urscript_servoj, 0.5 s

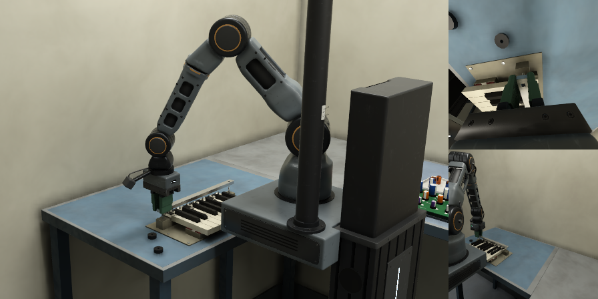R joints -33 34 119 -3 27 126, 385 207 68, 0 -2 -100, 100 0 0, 18. Torso joints 589. Base. Camera -786 1279 735, 63 -71 -30, -75 -67 2
servoj([-0.5781, 0.5969, 2.0848, -0.0490, 0.4706, 2.1967])
rq_move(207)
set_torso([0.589])
set_base([0.000, 0.000, 0.0000])

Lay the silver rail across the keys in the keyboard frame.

servoj([-0.5788, 0.6314, 2.0781, -0.0626, 0.4460, 2.2099])
rq_move(255)
set_base([0.000, 0.000, 0.0001])
